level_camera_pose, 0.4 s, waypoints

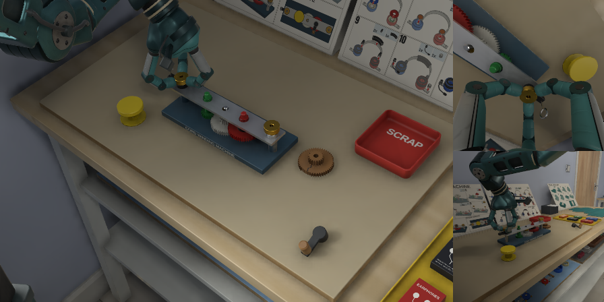R -160 823 962, 1 100 0, -84 0 54, 21, tips 0 -19 135, 17 10 134, -15 9 134. Base. Camera 894, -7 72 69, 100 9 0
R460706491501600500416500554021t500500500i500500500m500500500 B500500500

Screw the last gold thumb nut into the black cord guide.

R460706491501600500473500596006t500505497i494497497m506497497
